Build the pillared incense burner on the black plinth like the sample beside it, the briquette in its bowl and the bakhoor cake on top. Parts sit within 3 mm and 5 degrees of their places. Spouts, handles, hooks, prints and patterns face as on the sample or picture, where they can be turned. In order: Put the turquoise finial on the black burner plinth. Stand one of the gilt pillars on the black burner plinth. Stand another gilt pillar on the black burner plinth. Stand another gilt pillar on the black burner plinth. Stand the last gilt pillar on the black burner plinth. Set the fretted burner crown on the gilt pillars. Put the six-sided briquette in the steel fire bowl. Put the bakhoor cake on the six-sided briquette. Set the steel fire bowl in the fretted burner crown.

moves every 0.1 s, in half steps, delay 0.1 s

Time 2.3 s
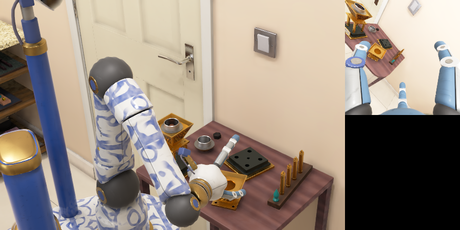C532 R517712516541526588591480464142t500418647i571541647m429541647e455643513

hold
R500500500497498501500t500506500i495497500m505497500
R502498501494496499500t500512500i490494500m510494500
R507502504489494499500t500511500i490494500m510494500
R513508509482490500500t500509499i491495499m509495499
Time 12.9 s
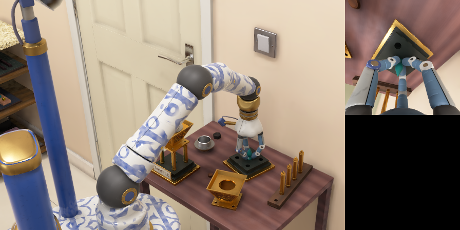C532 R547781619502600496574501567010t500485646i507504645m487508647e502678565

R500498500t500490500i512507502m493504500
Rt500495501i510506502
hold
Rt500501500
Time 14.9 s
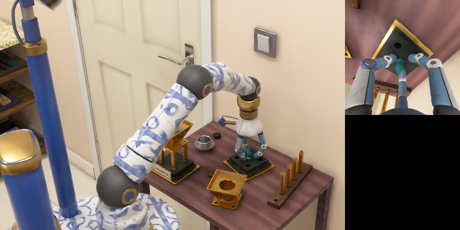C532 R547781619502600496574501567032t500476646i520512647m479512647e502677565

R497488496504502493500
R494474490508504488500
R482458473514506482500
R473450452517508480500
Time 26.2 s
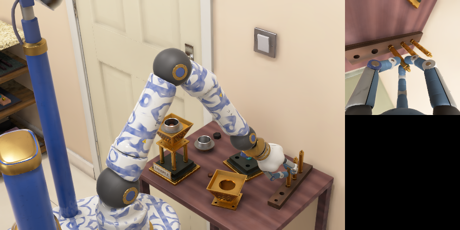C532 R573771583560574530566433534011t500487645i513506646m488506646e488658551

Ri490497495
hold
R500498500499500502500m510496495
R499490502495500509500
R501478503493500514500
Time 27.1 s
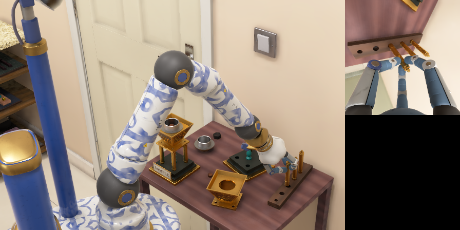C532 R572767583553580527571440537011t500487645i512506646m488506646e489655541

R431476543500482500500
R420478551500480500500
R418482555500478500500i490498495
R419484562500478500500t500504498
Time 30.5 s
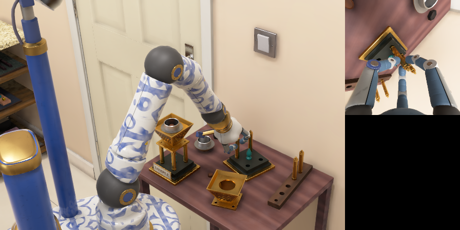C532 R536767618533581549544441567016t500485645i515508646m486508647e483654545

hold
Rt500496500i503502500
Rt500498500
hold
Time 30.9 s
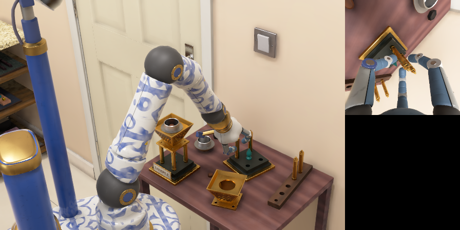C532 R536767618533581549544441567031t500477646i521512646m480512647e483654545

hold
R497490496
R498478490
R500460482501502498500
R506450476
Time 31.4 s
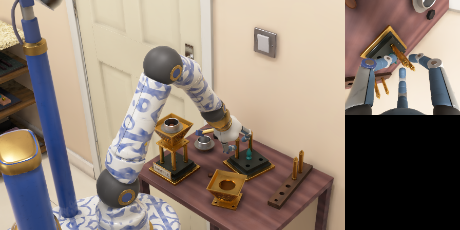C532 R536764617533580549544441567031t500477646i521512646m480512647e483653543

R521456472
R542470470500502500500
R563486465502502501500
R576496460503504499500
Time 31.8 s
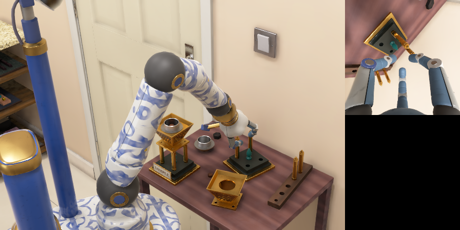C532 R542755611534580549545440566031t500476646i521512646m480512647e484651531

R583504448504506497500
R581512442506508496500
R578516439506512496500
R575518437505512496500
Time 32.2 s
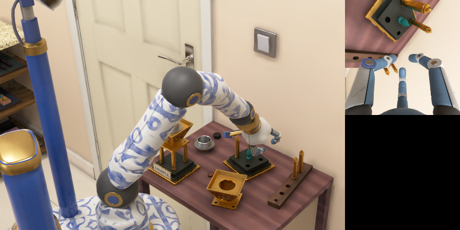C532 R560757600538578550547437561031t500476646i521512646m480512647e494655521

R567520444505512496500
R559522449505510496500
R543518468505508496500
R525514486504506497500
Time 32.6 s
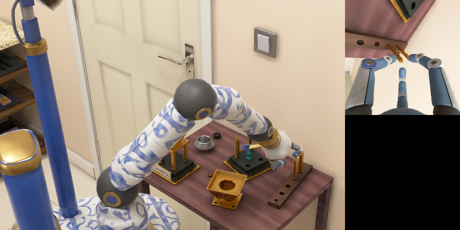C532 R574761588544575550550434556031t500476646i521512646m480512647e501660515

R511508497
hold
hold
hold
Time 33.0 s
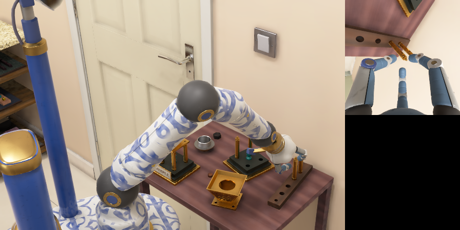C532 R576763587545574550551433554031t500476646i521512646m480512647e502662515

hold
hold
R504506505
R509516509
R512526513
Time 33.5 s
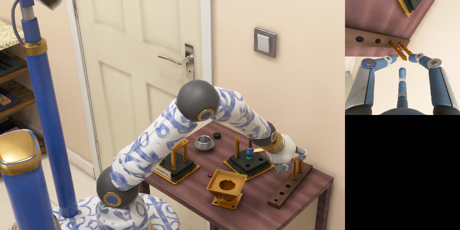C532 R576763588545574550551433554031t500476646i521512646m480512647e503662516

R513532514t500502500i498499500m502499500
R512528511498502499500t500507500i493496500m507496500
R509520509t500511500i490495500m510494500
Rt500511500i490494500m510495500
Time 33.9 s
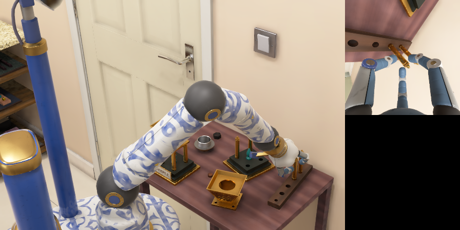C532 R579770590546574549551433554027t500479646i519511646m482510647e507665521

R500502500t500502499i496498498m504498498
Rt500503497i493496495m507496495
R500500500t500506496i490494493m511494493
Rm510495495
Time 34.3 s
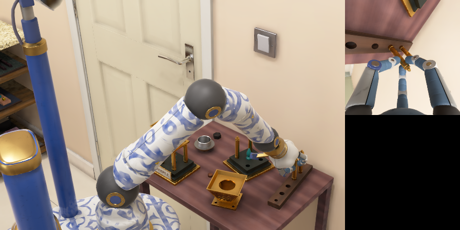C532 R579771591546574549551433554013t500486646i513507646m488507646e507665523

hold
Ri491496496
hold
R500498500499500502500
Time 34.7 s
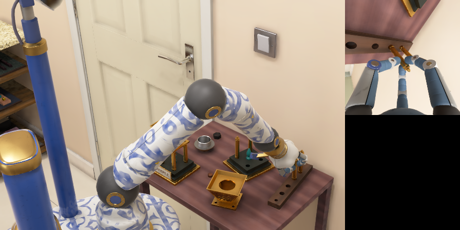C532 R579771591546574549551433554011t500487645i513507645m488506646e507665523

R502488501495500506500
R501478503488500510500e507506470
R496474503488498510500e503504472
R492474507493498505500e496496487
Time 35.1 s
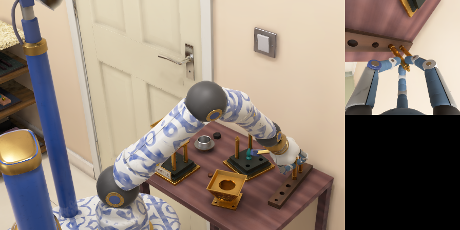C532 R579769591543578545553438557011t500487645i513506646m488506646e508666520

R471474526t500504498i490496495
R450476544499494502500
R435480561500490500500i490497495
R427484568500488500500
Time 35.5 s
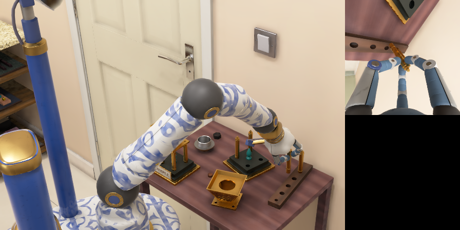C532 R574763596539581544554441560011t500488645i513506646m488506646e504663521

R429486569500486500500m510497495
R438492560500484500500
R459502542500486500500
R477510524499490502500
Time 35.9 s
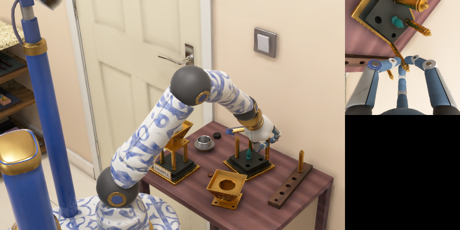C532 R559761611535581547547441566011t500488645i513507645m488506646e499659529

R491508509501494503500
hold
hold
hold
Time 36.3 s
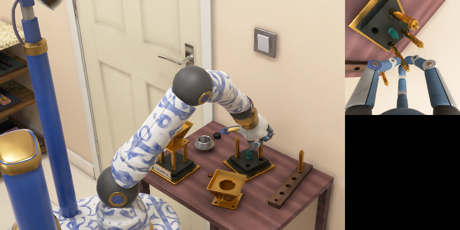C532 R556762614532581549544441568011t500488645i513507645m488506646e500660529

R501502503496500498500i490497495
R503504504493500496500
R502506505
R502508501496500500500
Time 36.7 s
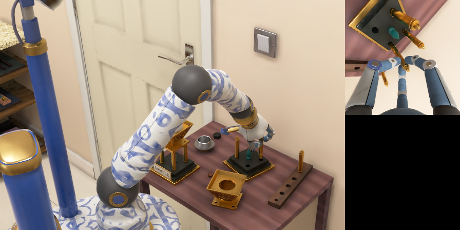C532 R556763614533582547544443569011t500488645i513507645m488506646e499660532

R500512500
R500514500
R500516500
R500514500
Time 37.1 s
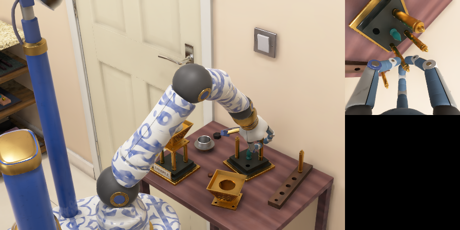C532 R556765614533583545544444571011t500488645i513507645m488506646e500661534

R498508499
Ri489497495m511498495
hold
Rt500503499
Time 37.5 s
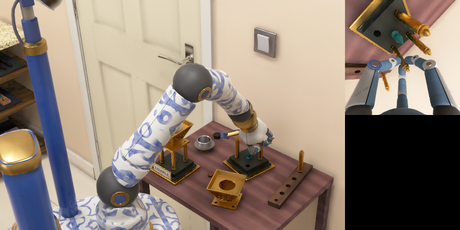C532 R556767614533583545544444571011t500488645i513507645m488506646e500661535

Rt500502499i492498496m508498496
Rt500501500i497499499m503499499
R500498500t500499500i501500500m499500500
R500496500i501501500m499501500
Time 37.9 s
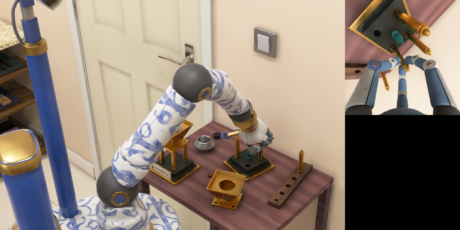C532 R556767614533583545544444570011t500487645i513507646m488506646e500661535

Rt500498500i501501500m499501500
Rt500497500i501501500m498501500
R500498500t500494500i505503500m494504500
Rt500493501i505503500m494504500
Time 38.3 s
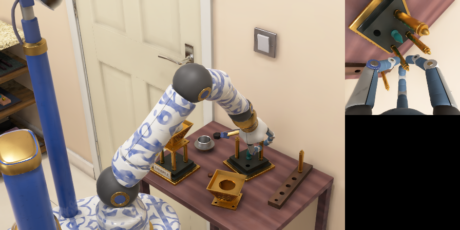C532 R556767614533583545544444570016t500485645i515508646m486507646e500661535

Rt500494501i504503500m495504500
R500498500t500496501
R497488496501502498500i502501501
R496476494
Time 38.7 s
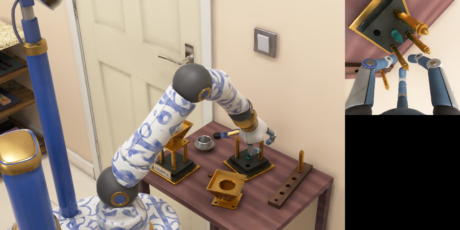C532 R556767614533583545544444570029t500478646i520511646m480511646e500661535

R501464494503506499500t500499500
R511458492503510499500
R527466482504514497500
R543480473505520498500
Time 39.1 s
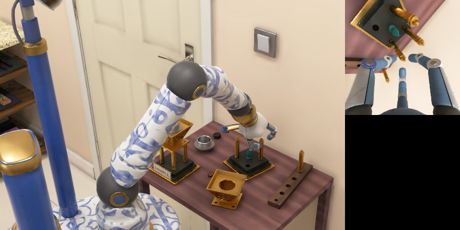C532 R557760613536582545546442567031t500476646i521512647m480512646e496658532

R562496458508528497500
R576506447508532493500
R576516447508534493500
R570520455510532494500
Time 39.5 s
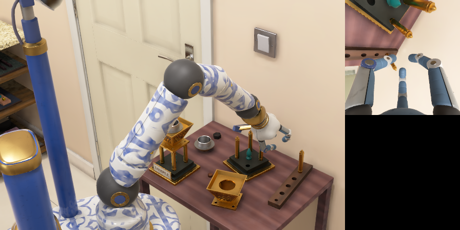C532 R569758604546579541556438555032t500476646i521512647m480512646e495657534

R550520472507526495500
R531518489505518496500
hold
R504502500
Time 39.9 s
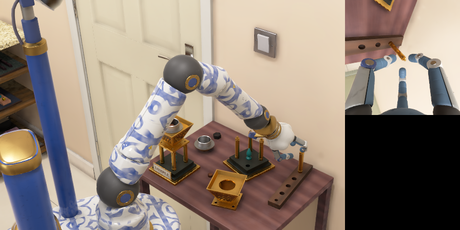C532 R581763598556575536563434541032t500476646i521512647m480512646e494659544

R501500498
hold
R500502500
R504508502
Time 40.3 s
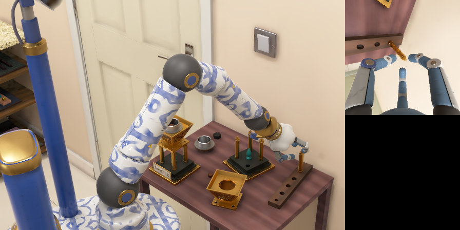C532 R581763598557574535563433540032t500476646i521512647m480512646e494660546

R507518504
R514528507
R518532509t500502500i497499499m502499500
R514528507t500508500i492496499m507496500
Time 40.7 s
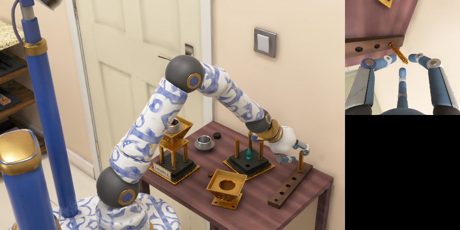C532 R583767598556575535563433540032t500476646i521512647m480512646e496662548

R510520507t500511500i489494500m510494500
R505508503t500511500i491495500m510494500
Rt500503499i496498498m504497498
Rt500503497i493496495m507496495
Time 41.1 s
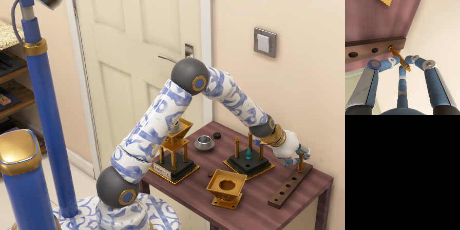C532 R585771600557575535563433540014t500486647i513507647m487508647e499666551

Rt500505496i490494493m510495493
Ri491496495
hold
Rm509497496
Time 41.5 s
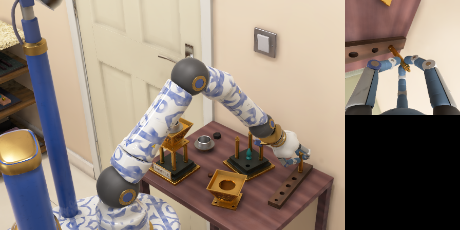C532 R585771600557575535563433540011t500487645i513506645m487506645e499666551

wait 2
R500490500495500506500
R500480500491500513500
R498472499492502512500
R490472502495502509500e506492462
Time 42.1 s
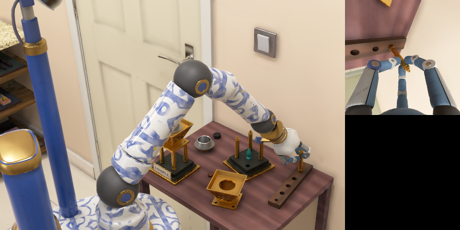C532 R585770600553578532566438542011t500488645i513506645m487506646e501665545

R464474504498504504500i491498495m510497495e479480489
R441476501499506502500e445464515
R413478507500508500500e422458534
R401482510500510500500t500503499i490498496
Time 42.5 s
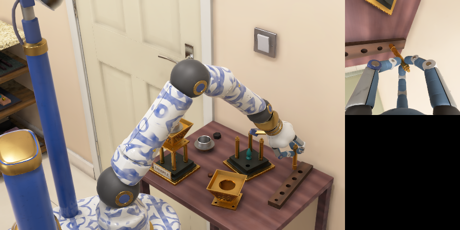C532 R578764600551581529570441541011t500488644i512506645m487506646e496661543

R394484513500512500500
R395488521500512500500
R404494525500510500500
R416500524499510502500m510498495
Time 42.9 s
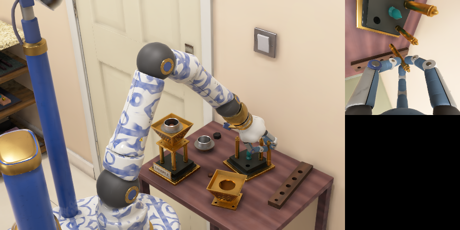C532 R557760603554581526572441536011t500488645i512506646m488506646e475653552

R442508517497510501500
R466512510498508499500
R487510504
hold
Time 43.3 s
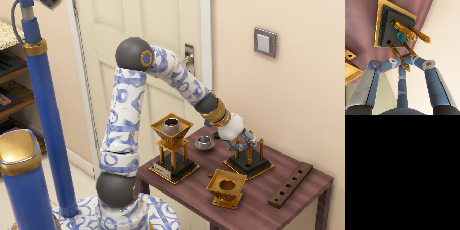C532 R544761607555581521574441532011t500488645i512507646m488507646e464652558

hold
Rm511497495
hold
R500502500501500503500i489498495
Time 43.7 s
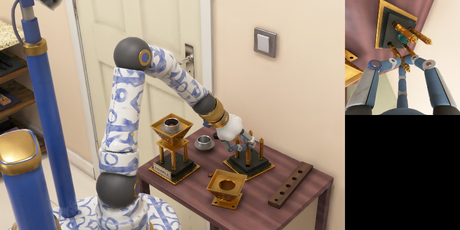C532 R543762607555581521574441531011t500488645i513507646m488507646e463653558

R500506500502500505500
R503508499502500505500t500502499
R503510499
R500514500
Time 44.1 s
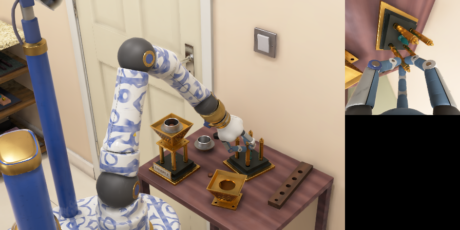C532 R543764607553582522576443531011t500488645i512507646m488507646e466653557

R500514500
R500514500
R501514498
R498508499
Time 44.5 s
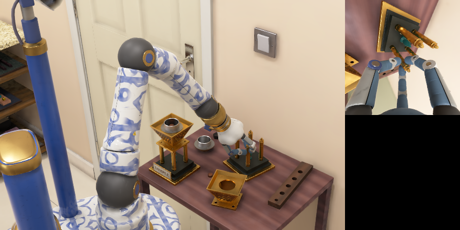C532 R543767607553582522576443531011t500488645i512507646m488507646e466654561

R498502499
hold
Rm512498495
Rt500501499i492498496m509498496
